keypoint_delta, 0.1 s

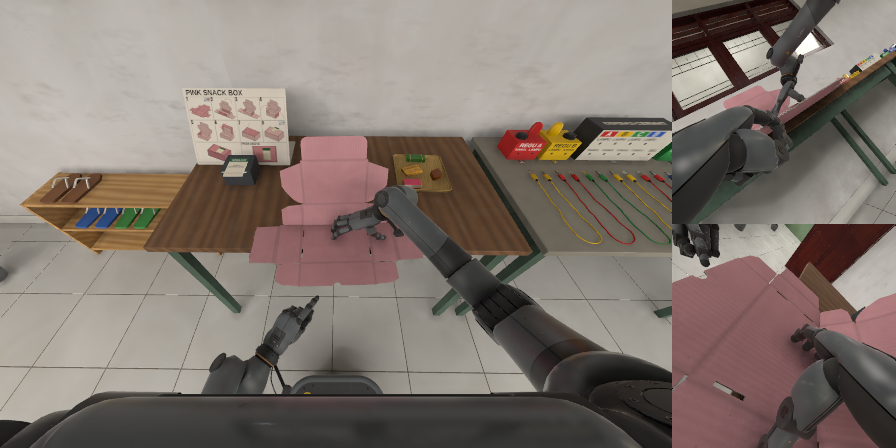R 76 647 456, 0 100 6, -100 -1 8, 96, tips 17 -37 106, 32 130 106, 6 132 106, -20 131 104. L -90 713 219, 39 64 66, -32 77 -56, 0, tips 35 -77 95, 30 -110 121, 6 -40 65, -13 -38 59. Base. Head 0 52. Camera 1426, 0 78 62, 100 0 0

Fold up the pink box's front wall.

R500511500502499498502501498t500500500i500499500m500499502r500500500 L499500512500500500500500500t500500500i500500500m500500500r500500500 B500500500
